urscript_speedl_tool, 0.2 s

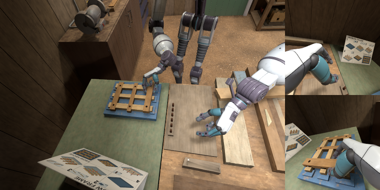R -62 822 653, -13 66 -74, -98 3 19, 18, tips 21 31 153, 23 83 155, 9 56 79. L 171 670 307, -72 68 15, 19 -2 98, 28, tips 22 -24 153, 22 -92 155, 9 -55 93. Camera 892, -11 79 60, 99 13 0

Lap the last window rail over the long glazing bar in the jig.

speedl(in_tool([-0.022, 0.003, 0.017, 0.00, 0.00, 0.00]), a=5) # right
rq_move(249) # right
set_thumb([0.000, 0.000, 0.000]) # right
set_index([0.000, 0.000, 0.000]) # right
set_middle([0.000, 0.000, 0.000]) # right
speedl(in_tool([0.000, 0.000, 0.000, 0.00, 0.00, 0.00]), a=5) # left
rq_move(194) # left
set_thumb([0.000, 0.000, 0.000]) # left
set_index([0.000, 0.000, 0.000]) # left
set_middle([0.000, 0.000, 0.000]) # left
